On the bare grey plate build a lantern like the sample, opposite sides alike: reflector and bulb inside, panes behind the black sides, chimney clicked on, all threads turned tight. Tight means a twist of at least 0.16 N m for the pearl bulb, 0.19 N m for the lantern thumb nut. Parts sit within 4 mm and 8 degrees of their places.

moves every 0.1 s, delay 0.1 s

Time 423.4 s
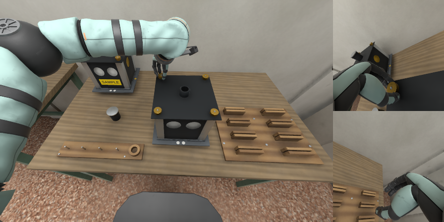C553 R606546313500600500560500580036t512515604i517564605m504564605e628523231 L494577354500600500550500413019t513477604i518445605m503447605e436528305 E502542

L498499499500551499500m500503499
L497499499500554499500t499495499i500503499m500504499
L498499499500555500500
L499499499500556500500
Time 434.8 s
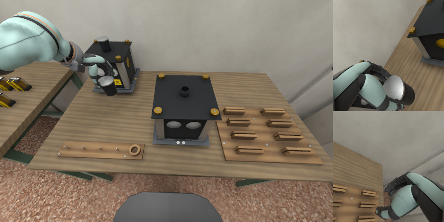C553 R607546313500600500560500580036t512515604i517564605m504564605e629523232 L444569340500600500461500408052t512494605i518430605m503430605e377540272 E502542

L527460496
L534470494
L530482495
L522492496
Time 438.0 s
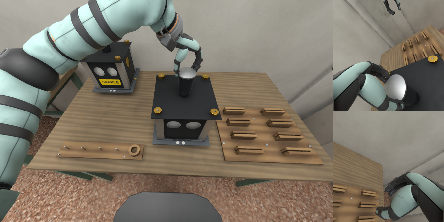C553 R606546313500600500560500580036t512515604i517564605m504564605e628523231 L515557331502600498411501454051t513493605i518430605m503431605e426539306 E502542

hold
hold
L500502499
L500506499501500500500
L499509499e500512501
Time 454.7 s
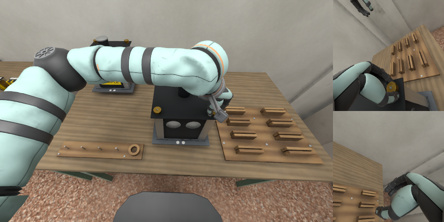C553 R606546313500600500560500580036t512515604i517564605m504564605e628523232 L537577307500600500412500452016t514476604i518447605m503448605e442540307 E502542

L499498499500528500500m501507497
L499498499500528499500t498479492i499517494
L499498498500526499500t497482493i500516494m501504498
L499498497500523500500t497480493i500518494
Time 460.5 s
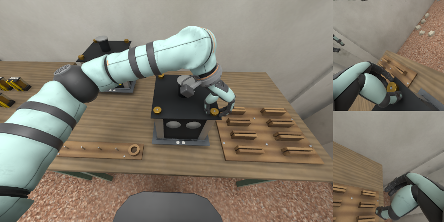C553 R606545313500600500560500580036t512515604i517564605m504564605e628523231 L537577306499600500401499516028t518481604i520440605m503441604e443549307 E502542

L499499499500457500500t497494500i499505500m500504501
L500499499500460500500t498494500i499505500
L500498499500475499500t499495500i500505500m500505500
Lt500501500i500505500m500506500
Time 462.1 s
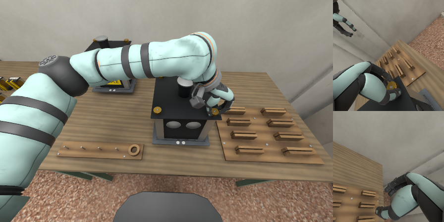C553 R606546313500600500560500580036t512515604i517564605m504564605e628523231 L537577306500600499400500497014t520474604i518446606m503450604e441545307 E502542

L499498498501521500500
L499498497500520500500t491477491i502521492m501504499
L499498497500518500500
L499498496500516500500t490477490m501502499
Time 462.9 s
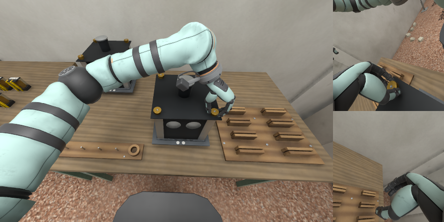C553 R606546313500600500560500580036t512515604i517564605m504564605e628522231 L537577307501600499409501541012t520473604i520446606m503451604e446550306 E502542

R487499498500493500500t500501500i500499500m500499500 Lt494489496i498510496m501502499
R474501497500484500500 L499497497t501500500i501500500m500501500
R463503496500477500500 Lt500501500i501500500m500499500
R456504496500473500500 Lt499502500i501499500m500498500
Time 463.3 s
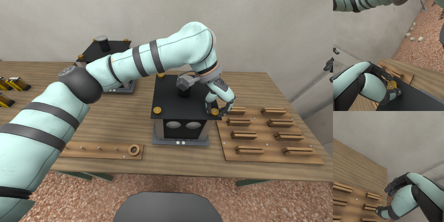C553 R599547312500600500547500588034t513516604i517563605m504563605e628523231 L537577307501600499409501541014t521474604i520445606m503451604e446550306 E502542

R453504496500470500500 Lt499502500i500499500m500497500
R452505497500469501500 Lt499502500i500498500m500496500
R452505497500470501500 L499496496t496509500i499492499m500488500
R452505497500470501500 L499493498t495508500i498493499m501487500
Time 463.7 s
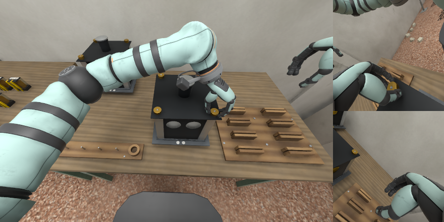C553 R579550312501600500504500600034t513516604i517563605m504563605e628525236 L537576306500600499409501542020t520477604i521443606m502447604e447550307 E502542

R452505497500469501500 L498484500t494506501i498495500m501491501
R452505498500469501500 L497475500t496502500i498499500m501497501
R451505498500469501500 L488473500501497500500t497500500
R451505497500470500500 L476477501501494500500m500501500
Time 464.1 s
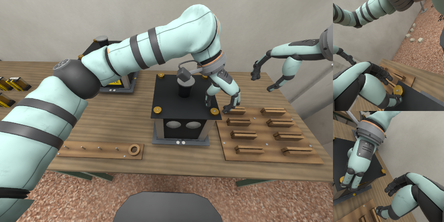C553 R559552311500600500460500592034t513516604i517563605m504563605e627531249 L536569306500600500409500541035t514484604i518437605m503436605e447546307 E502542

R451505496500470500500 L461483502500490500500t499500500
R451505496500470501500 L449488503500486500500
R452505497500470501500 L445490504500485500500
R453505497500470501500 L445491504499485501500
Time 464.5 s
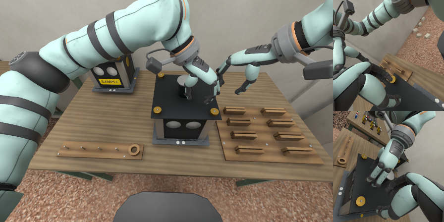C553 R538555310500600499423501564034t513516604i517563605m504563605e620540268 L518563308501600501403501525034t513484604i518437605m503437605e431541306 E502542

R454505497500470501500 L445491503499485501500
R454506497500470500500 L445491503499485500500
R453505497501471500500 L445492504499485500500
R452505497501471501500 L444491504500485501500
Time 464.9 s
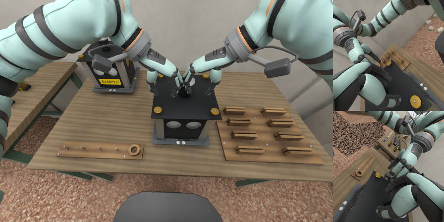C553 R518558310501600499403501523034t513516604i517563605m504563605e605547285 L495559310501600500400501502034t513484604i518437605m503437605e407539299 E502542

R453506496500470501500 L445491504500485501500
R456508496500471500500e448513522 L446491504499485501500
R464514497501476500500e456517514 L446491504499485501500
R473521497501483500500 L446491504500485501500e469495459
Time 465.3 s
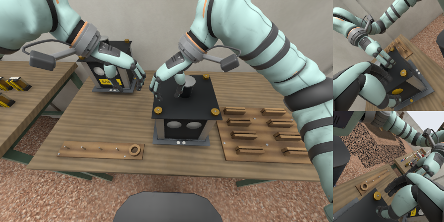C553 R499563309501600499402500480034t513516604i517563605m504563605e584552298 L471556313501600500402501480034t513484604i518437605m503437605e387536283 E502542

R485522498500490501500 L447491504500485501500
R495518499500496501500 L447491504500485501500
R501510499 L447490504500485501500
L447491504500485500500
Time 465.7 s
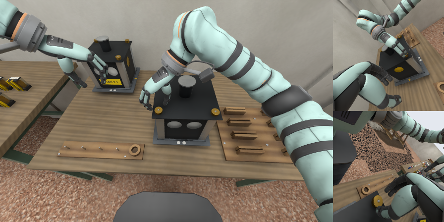C553 R493571309500600499406500467034t513516604i517563605m504563605e575560299 L450553315500600500408501461034t513484604i518437605m503437605e375532264 E502542

L446491504500485500500
L446491503500485501500
L447491503500485501500
L448491504500485501500
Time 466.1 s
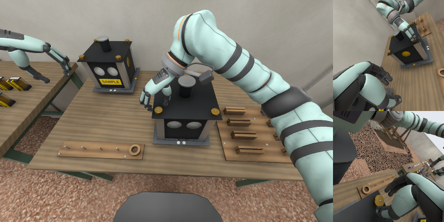C553 R493572309500600500406500467034t513516604i517563605m504563605e576561300 L424550317501600500421501439034t513484604i518437605m503437605e370525244 E502542

L448491504499485501500
L451492503500486501500
L463493502500489501500
L476495501500493501500
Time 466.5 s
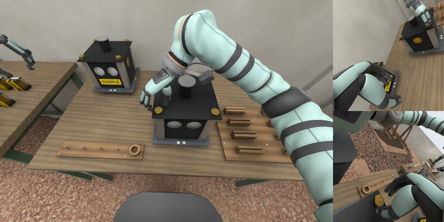C553 R493572309500600500406500467034t513516604i517563605m504563605e576561299 L401546320501600500436501423034t513484604i518437605m503437605e371519234 E502542

L488497501500496501500
hold
hold
hold
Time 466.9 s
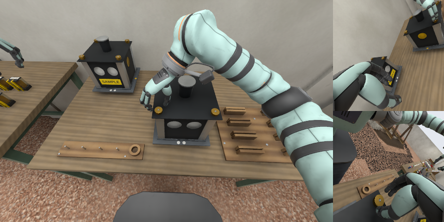C553 R493572309500600500406500467034t513516604i517563605m504563605e576560299 L397546320500600500440500420034t513484604i518437605m503437605e372518233 E502542

hold
hold
L502498498
L503498498
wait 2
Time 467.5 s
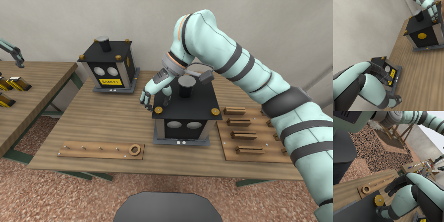C553 R493572309500600500406500467034t513516604i517563605m504563605e576560299 L397546320500600500440500420034t513484604i518437605m503437605e372518232 E502542

R501504498
R501509498
R501510498
R501509498t500502500i500497500m500497500
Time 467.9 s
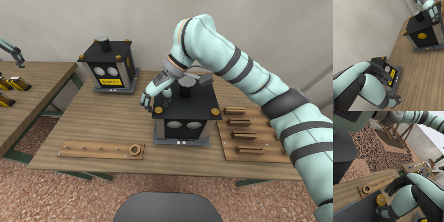C553 R493574309500600500406500467034t513516604i517563605m504563605e576562299 L397546320500600500440500420034t513484604i518437605m503437605e372518232 E502542

R501505499t500505500i500495500m500495500
R501502499i500495500m500495500
Rt500504500i500495500m500495500
Rt500504500i500495500m500495500
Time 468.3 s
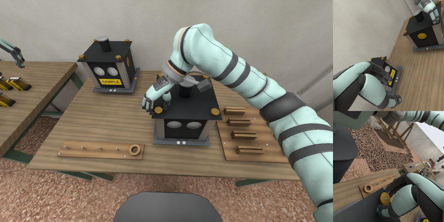C553 R493577309500600500406500467026t513520604i517559605m504559605e576564299 L397546320500600500440500420034t513484604i518437605m503437605e372518232 E502542

Rt500504500i500495500m500495500
Rt500504500i500494500m500495500
Rt500499500i500499500m500495500
Rm500495500
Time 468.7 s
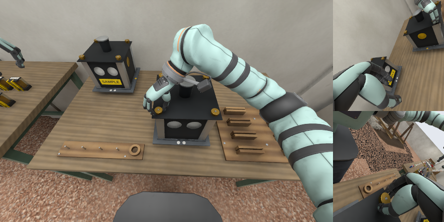C553 R493577309500600500406500467019t513522605i517555606m504553605e576564299 L397546320500600500440500420034t513484604i518437605m503437605e372518232 E502542

Rt501508498i500493498m500498499
Rt501515496i500489496m500496497
Rt501518495i500487496m500495497
Rt501515496i500489497m500496498
R502498499500502500500t501514496
R502498499500517500500
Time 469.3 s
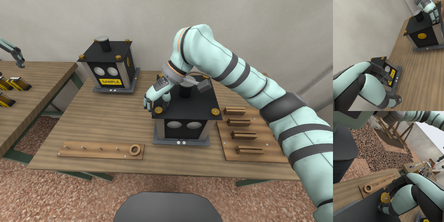C553 R493577309500600500405500468016t513524604i518553606m503551605e576564299 L397546320500600500440500420034t513484604i518437605m503437605e372518232 E502542

R501499499500533500500t502514496i499488496m500495498
R502499499501540500500t503516495i498487495e515495497
R502498499501541500500t505517494i498487495m500494497
R501498499500537500500t508519494i498486495m501492497
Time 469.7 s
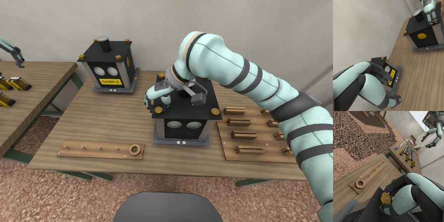C553 R493577309501600500401501514015t508525604i519552606m503553605e582563298 L397545320500600500440500420034t513484604i518437605m503437605e372518233 E502542

R501498500500532501500
R502498500500529501500t509519494e499485502
R502498499500527500500t510520494m500492497
R501498499500524500500
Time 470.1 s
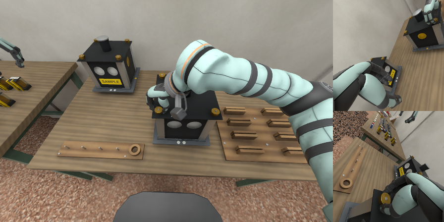C553 R493577309500600500419500558015t508524604i519552606m504552605e584556298 L397545320500600500440500420034t513484604i518437605m503437605e372518233 E502542

R501498499500522500500t511519493
R502498499500520500500
R502498499500519500500t513520493
R501498499500518500500
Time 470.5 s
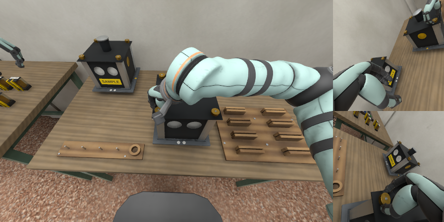C553 R493577309500600500441500581014t507525604i520552606m504551605e581547299 L397545320500600500440500420034t513484604i518437605m503437605e372518233 E502542

R501498498500516500500t515520493i497485494e489486502
R501498499500510500500
hold
hold
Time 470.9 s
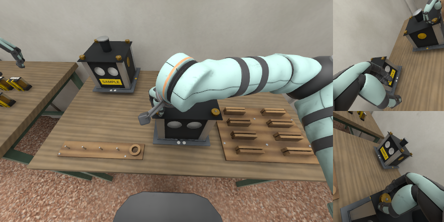C553 R493577309500600500456500590015t513524604i519551605m503552606e577542300 L397546320500600500440500420034t513484604i518437605m503437605e372518233 E502542

hold
L502498499
hold
Rt506515495i498490496m500494497
R503498500t502505499i499496499m500498499
R503497500t500499500i500501500m500501500
Rt500499500i500501500m500501500
Rt501498500i500502500m500502500
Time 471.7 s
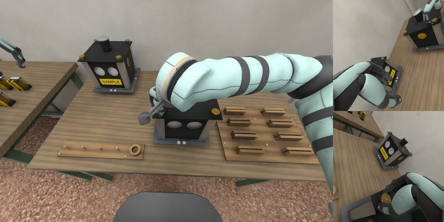C553 R493577309500600499456500590017t513523604i519553606m503553606e577541300 L397546320500600500440500420034t513484604i518437605m503437605e372518233 E502542

R502498499t501498500i500501500m500503500
R501499498500498500500t500495500i500506500m500507500
R500499498500483499500t499495500i499508499m500507500
R500500499500467500500t499497500i499506499
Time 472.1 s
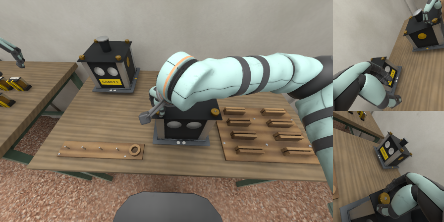C553 R493577309500600499453501588026t513519604i519558606m503558606e577541300 L397546320500600500440500420034t513484604i518437605m503437605e372518233 E502542

R502500500500460501500i499502500e516541494
R502499499500459500500
R501499499501458500500
R500499499501458501500t500504500i500497500m501496500e497525497
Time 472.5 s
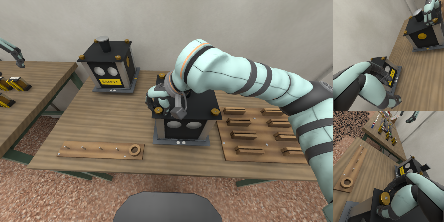C553 R493577309501600499411501546032t513517604i518562606m503562606e583555298 L397546320500600500440500420034t513484604i518437605m503437605e371518233 E502542

R500499499500459500500t500506500i500494500m501494500
R501499499500462500500i500493500
R501498499501476501500t500505500i500493500m500494500
R501498499501491500500t500499500i500493500m500494500
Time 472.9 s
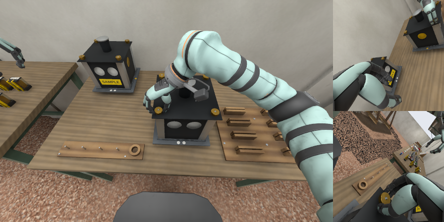C553 R493577309500600499400500491022t513522605i518556606m504556606e581563298 L397546320500600500440500420034t513484604i518437605m503437605e372518233 E502542

Ri500498500m500494500
R501499499500500500500
Rt500510498i499491497m500497498
R502499499500501500500t501519495i499486495m500495497
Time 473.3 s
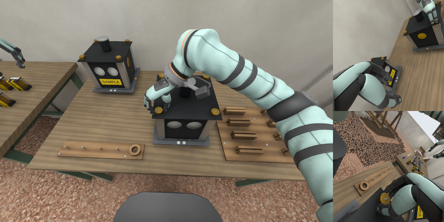C553 R493577309500600500401500487020t513520605i518554606m504552606e580563298 L397546320500600500440500420034t513484604i518437605m503437605e372518233 E502542

R502499499500506500500t502525492i499482493m500493496
R502499499500513500500t502520494i499485495m500494497e504501499
R502499499500525500500t502516496i499488496m500495498
R501498499500535500500t503517494i498486495m500493497
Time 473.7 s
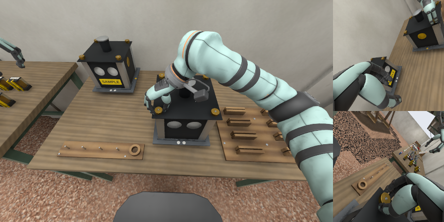C553 R493577309500600499400500501016t512523604i519552606m503552605e581563298 L397546320500600500440500420034t513484604i518437605m503437605e372518233 E502542

R502498500501536500500t504520493i498485494e506486500
R502499500501533500500t507522492i498484493m501492496
R502498501500529500500m501491496
R502498502500527500500t511520493i497485494
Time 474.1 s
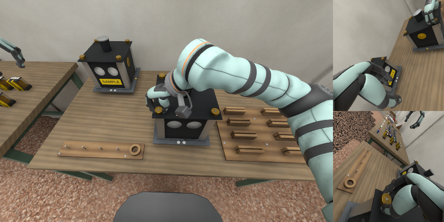C553 R493577309500600500411500545014t507525604i520551605m503553605e584557298 L397546320500600500440500420034t513484604i518437605m503437605e372518233 E502542

R503498502501525500500m500490496
R503498501501523500500t514521492
R502498499500521500500
R502498498500519500500t514521493m500494498
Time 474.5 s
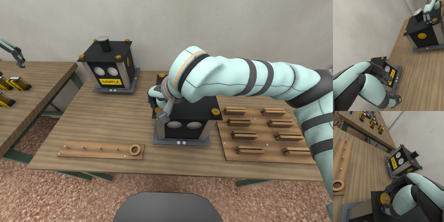C553 R493577309500600500436500576013t506525603i518552605m503550604e582548299 L397546320500600500440500420034t513484604i518437605m503437605e372518233 E502542

R501498498500518500500e489486503
R501498498500516500500t516521492i498483493m500496498
R500498496500510500500i499482493
hold
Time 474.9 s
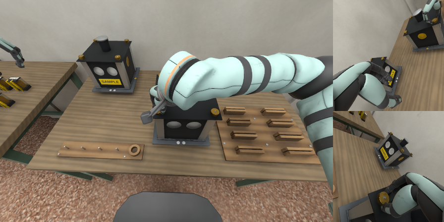C553 R493577309500600500456500590010t507527603i517552606m503547603e577541299 L397545320500600500440500420034t513484604i518437605m503437605e371518232 E502542

Rt515519492m501500500
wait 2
Rt509510498i500490497m500499500
R497497496t500499500i500499500
Ri500501500m499501500
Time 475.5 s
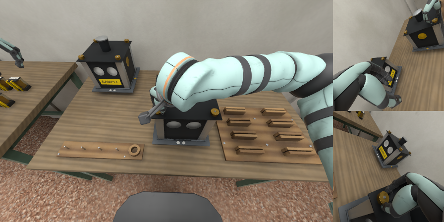C553 R493577309500600500457500590010t507527603i517553606m504548604e577540299 L397545320500600500440500420034t513484604i518437605m503437605e371518232 E502542

Rt501499500i499501500
Rt502498500i500502499m500502499
R500498498500496500500t502498500i500502499m500502499
R500499498500481500500t505492501i500507499m500510500
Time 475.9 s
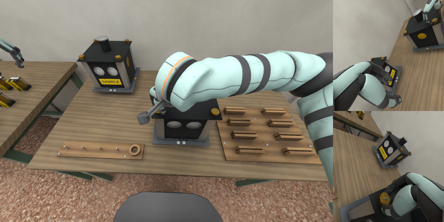C553 R493577309500600500457500590016t505524603i517556606m503551604e577540300 L397545320500600500440500420034t513484604i518437605m503437605e371518232 E502542

R500500498500466500500t507491501m501512501
R501500499500459500500t507493501i500504500m501512501e515540494
R501499499500457500500t504504501i501497500m501500501
R501499499500457500500m500497501
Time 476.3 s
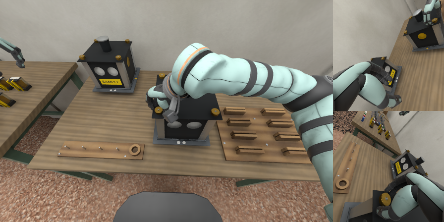C553 R493577309501600499419501558033t512516604i517562605m504563605e583552298 L397546320500600500440500420034t513484604i518437605m503437605e371518233 E502542

R501499499500460501500i500496500e497524498
R501498499501475501500t500506500i500496500m500495500
R501499500501491500500t499505500i500496500m500495500
Rt499500500i500496500m500495500
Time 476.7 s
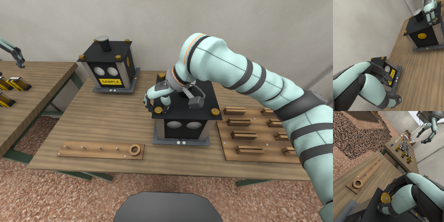C553 R493577309500600500401500516022t513522605i518557605m504558605e583561297 L397546320500600500440500420034t513484604i518437605m503437605e371518232 E502542

Ri500501500m500495500
Ri500501500m500495500
R501499499500501500500t500512497i500494498m500498499
R501498499500507500500t501521494i499488497m500496498
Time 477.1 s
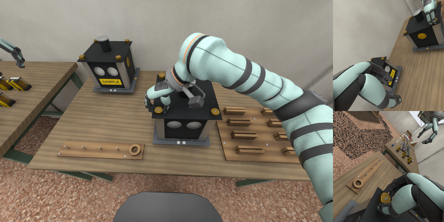C553 R493577309500600500401500515020t513522605i518556605m504553606e583561297 L397546320500600500440500420034t513484604i518437605m503437605e372518233 E502542

R501498499500515500500t501515496i499492498m500498498
R501498498500523500500t501516495i499491498m500497498
R501498499500528500500t502518494i499489497m500496498
R500498499500528500500t504519493i499488496m500495498
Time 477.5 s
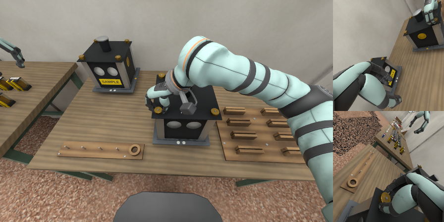C553 R493577309500600500409501541016t511525604i518555605m503553605e584558297 L397546320500600500440500420034t513484604i518437605m503437605e371518233 E502542

R500498499500526500500e495485503
R501498499500523500500t508520493
R501498500501521500500t510522492i499488496m500494498
R501498500501520500500t512524491i499486495m500493497
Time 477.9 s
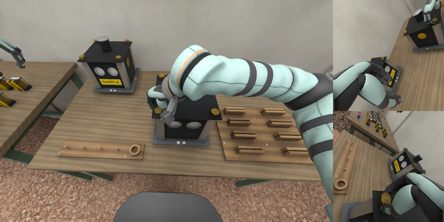C553 R493578309500600500430500571015t507526604i518553605m503553605e582550299 L397546320500600500440500420034t513484604i518437605m503437605e372518233 E502542

R501498499500519500500t513526490m500493497
R501498499500518500500i499485494
R501498499500516500500t515525490
R501498499500510500500
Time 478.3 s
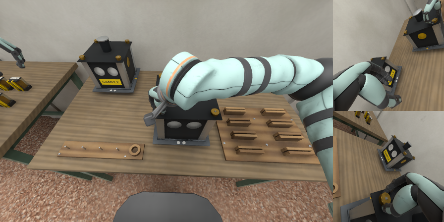C553 R493578309500600500451500587012t504527603i519553605m503551604e579542300 L397546320500600500440500420034t513484604i518437605m503437605e372518233 E502542

Rt518525489
hold
R501498499500501500500t520525489i497485494
hold
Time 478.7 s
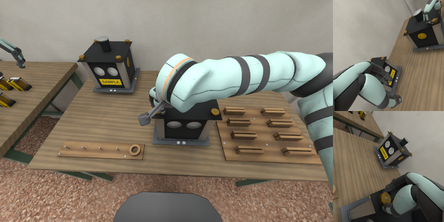C553 R493578309500600500456500590011t504528603i520553605m503551604e577540300 L397546320500600500440500420034t513484604i518437605m503437605e371518233 E502542

hold
R501497499t511513496i498492497m500497499
Rt500501500i501500500m500499500
R500497499t500499500i501500500m500501500
Rt500499500i500501500m500502500
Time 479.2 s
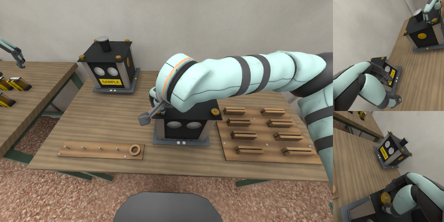C553 R493578309500600500456500590013t504527603i520554605m502552604e577540300 L397546320500600500440500420034t513484604i518437605m503437605e372518233 E502542

Rt501499500i500502500m500503500
R501498499500498500500t502498500i500503500m500503500
R501499499500482500500t505491500i499508500m500507500
R501500499500466500500t509490500i498507500e518539496
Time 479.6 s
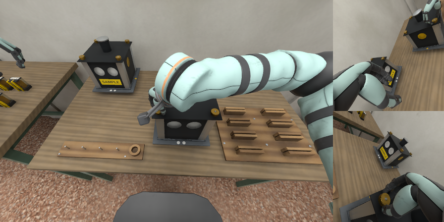C553 R493577309500600500456500590018t503525603i520556605m502554604e577540300 L397546320500600500440500420034t513484604i518437605m503437605e372518233 E502542

R502500499500459500500t509492501i498503500m501505501
R502499499500457500500t506504501i498497500m501498501
R501499499500457501500t502505501m501496501e504530496
R500499499500460501500t500506500i500496500m500495500
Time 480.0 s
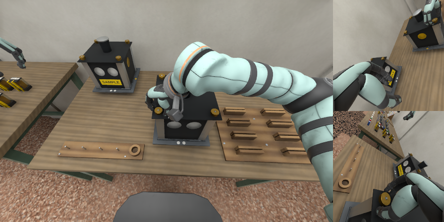C553 R493578309501600500419501558033t512516604i518562605m503560605e584554298 L397546320500600500440500420034t513484604i518437605m503437605e371518233 E502542

R500499499501475500500t500505500i500496500m500495500
R501498499501491500500t500505500i500496500m500495500
Rt500499500i500496500m500495500
Rt500499500i500496500
